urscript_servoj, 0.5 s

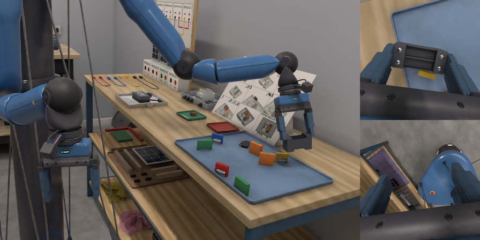R joints 11 -13 127 0 -107 -138, 359 -269 54, 11 -2 -99, -79 -61 -8, 94. L joints 14 37 68 18 -86 113, 710 306 120, 37 -23 -90, -78 -60 -17, 77. Torso joints 762. Base. Camera 888 -737 472, -47 82 -32, 85 52 8
servoj([0.1872, -0.2341, 2.2110, -0.0001, -1.8622, -2.4081]) # right
rq_move(0) # right
servoj([0.2527, 0.6432, 1.1814, 0.3187, -1.5010, 1.9687]) # left
rq_move(46) # left
set_torso([0.762])
set_base([0.000, 0.000, 0.0000])

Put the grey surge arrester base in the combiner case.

servoj([0.1874, -0.2351, 2.2121, 0.0000, -1.8616, -2.4084]) # right
servoj([0.4132, 0.4674, 1.6766, 0.3362, -1.7349, 1.9372]) # left
rq_move(76) # left
set_base([0.000, 0.000, -0.0003])
